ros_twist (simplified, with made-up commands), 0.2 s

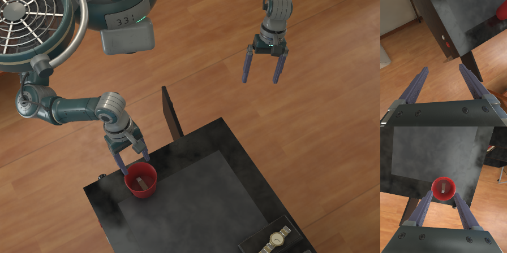R 434 -151 497, 31 4 -95, 11 -99 0, 56. L 377 277 489, 30 -28 -91, -44 -89 13, 80. Camera 865 -262 1734, -34 21 -92, 49 87 2

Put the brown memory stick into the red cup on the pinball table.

right_twist: {linear: {x: -0.001, y: 0.003, z: 0.103}, angular: {x: 0.02, y: -0.03, z: 0.00}}
right_gripper: {position: 0.080}
left_twist: {linear: {x: 0.000, y: 0.000, z: 0.000}, angular: {x: 0.00, y: 0.00, z: 0.00}}
left_gripper: {position: 0.080}
